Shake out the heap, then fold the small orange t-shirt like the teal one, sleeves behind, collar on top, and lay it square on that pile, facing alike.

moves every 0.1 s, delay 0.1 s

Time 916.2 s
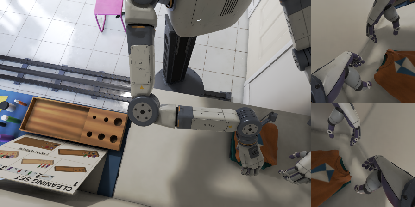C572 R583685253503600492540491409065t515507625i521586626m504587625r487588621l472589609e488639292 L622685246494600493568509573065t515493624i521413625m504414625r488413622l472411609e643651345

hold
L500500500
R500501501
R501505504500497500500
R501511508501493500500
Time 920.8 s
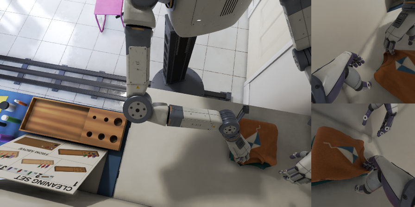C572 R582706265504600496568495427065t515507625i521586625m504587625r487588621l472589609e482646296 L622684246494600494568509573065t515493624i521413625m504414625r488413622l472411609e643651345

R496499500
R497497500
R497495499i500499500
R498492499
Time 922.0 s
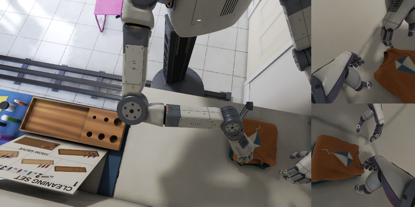C572 R580694265504600496568495427065t515507625i521586626m504587625r487588621l472589609e478641294 L622684246494600494568509573065t515493624i521413625m504414625r488413622l472411609e643651345

R500493500e500494496
R500496500
hold
R500500500
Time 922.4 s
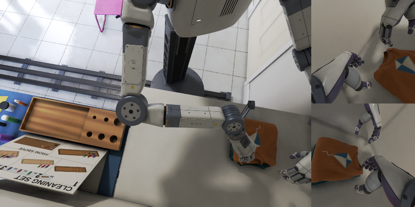C572 R580691265504600496568495427065t515507625i521586626m504587625r487588621l472589609e478639292 L622684246494600494568509573065t515493624i521413625m504414625r488413622l472411609e643651345

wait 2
L500509507500504500500
L501517515501509499500
L501523520502512499500
L501522520501512499500
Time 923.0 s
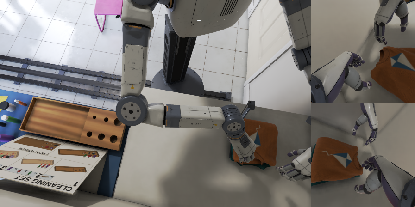C572 R580692265504600496568495427065t515507625i521586626m504587625r487588621l472589609e478639292 L622690251495600495575507566065t515493624i521413625m504414625r488413622l472411609e644652347

L501523520501511499500
L501522519501511499500
L501514512501507499500
hold
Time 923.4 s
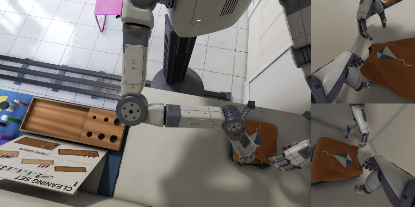C572 R580692265504600496568495427065t515507625i521586626m504587625r487588621l472589609e478639292 L623698258495600497583506555065t515493624i521413625m504414625r488413622l472411609e645655350

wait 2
L500501500
L500504500
L500506500
L500507500
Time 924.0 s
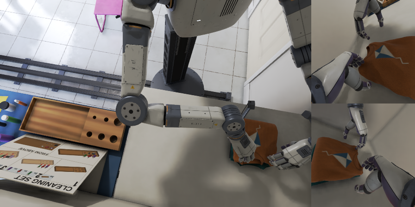C572 R580692265504600496568495427065t515507625i521586626m504587625r487588621l472589609e478639292 L623699258496600497583505555065t515493624i521413625m504414625r488413622l472411609e644655350

L500506500
L500506500
L500506500
L500507500
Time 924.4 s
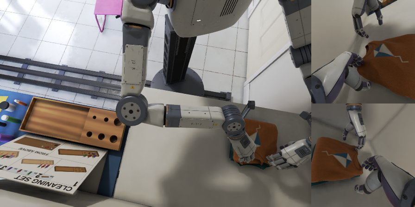C572 R580692265504600496568495427065t515507625i521586626m504587625r487588621l472589609e478639292 L623701258496600497583505555065t515493624i521413625m504414625r488413622l472411609e644655351

L499507500
L499506500
L500506500
L501506500
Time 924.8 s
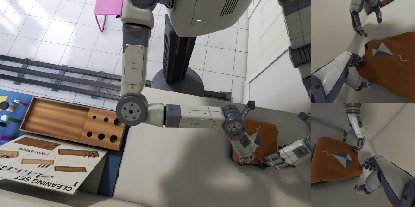C572 R580692265504600496568495427065t515507625i521586626m504587625r487588621l472589609e478639292 L623704258496600497583505555065t515493624i521413625m504414625r488413622l472411609e643656350

L500507500
L500507500
L500506500
hold
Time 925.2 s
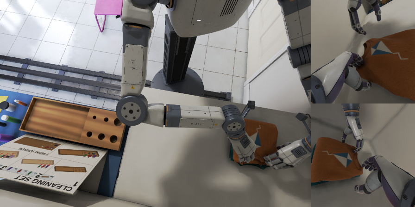C572 R580692265504600496568495427065t515507625i521586626m504587625r487588621l472589609e478639292 L623706258495600497583505555065t515493624i521413625m504414625r488413622l472411609e642656350

hold
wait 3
L501500499m500499500
L502500499m500499501
L502500498i501500501
